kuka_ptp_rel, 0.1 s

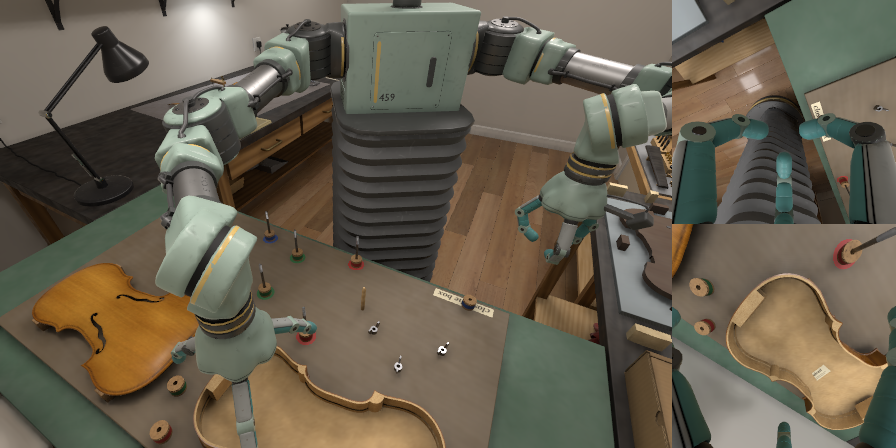R joints 80 32 -80 52 -134 108 95, 638 -320 938, 0 0 -100, 34 94 0, 142, tips 0 -109 127, 95 55 129, -95 55 129. L joints 82 44 -82 114 -133 116 5, 453 198 984, 0 0 -100, 90 -44 0, 38, tips 0 27 133, 24 -13 132, -23 -13 133. Torso joints 413. Base. Camera 869 -219 1392, -78 6 -62, 8 100 0

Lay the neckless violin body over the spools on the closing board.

R: PTP_REL {A1 -0.38, A2 -0.15, A3 0.11, A4 -0.42, A5 0.02, A6 -0.47, A7 -0.05}
R: SET_thumb({thumb_x 0.0, thumb_y 6.2, thumb_z 5.2})
R: SET_index({index_x -5.8, index_y -3.7, index_z 4.3})
R: SET_middle({middle_x 6.4, middle_y -3.8, middle_z 4.4})
L: GRIP(37.6)
